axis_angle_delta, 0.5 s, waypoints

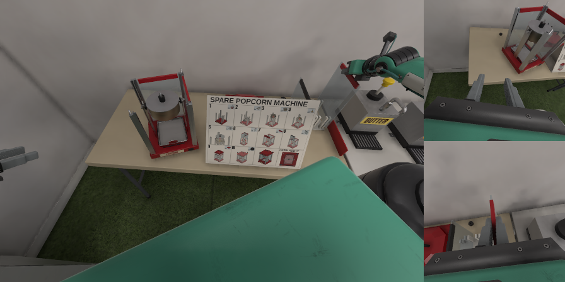R 490 -825 274, 69 -37 -62, -47 -88 0, 8. L 545 336 289, 61 -55 -58, -67 -74 -1, 40. Base. Head -24 54. Camera 120 -31 677, 54 -24 -81, -41 -91 0

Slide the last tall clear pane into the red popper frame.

right position: 0.4 1.6 8.7; rotation: -0.50 0.54 -0.68 0.7; gripper: 0.0
left position: 0.0 0.1 0.0; rotation: 0.46 0.78 0.43 0.3
base: 0.0 0.0 0.0
